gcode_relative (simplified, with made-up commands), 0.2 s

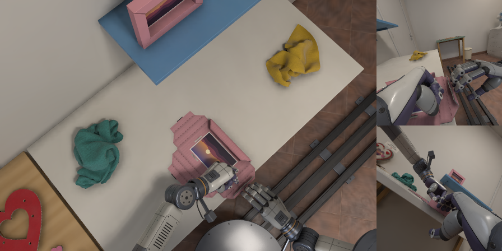R 268 -186 773, 83 7 -56, 55 5 83, 57, tips 15 9 125, 22 81 126, 4 81 125, -12 85 121, -27 87 109. L 336 -187 793, -44 -36 -82, -17 93 -32, 0, tips 21 -44 80, 17 -47 124, 6 -44 74, -10 -40 66, -23 -39 60. Base. Camera 390 -26 1816, 18 -16 -97, -67 -75 0

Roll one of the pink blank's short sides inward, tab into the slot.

T1 G91 G1 X-13.3 Y-0.6 Z-9.5 A0.3 B-2.2 C0.0 S59.2
T1 M100 (index) -0.2 2.1 -0.2
T1 M100 (middle) 0.0 2.5 0.5
T2 G91 G1 X0.3 Y-0.1 Z-0.5
T2 M100 (index) 0.0 -1.2 0.0
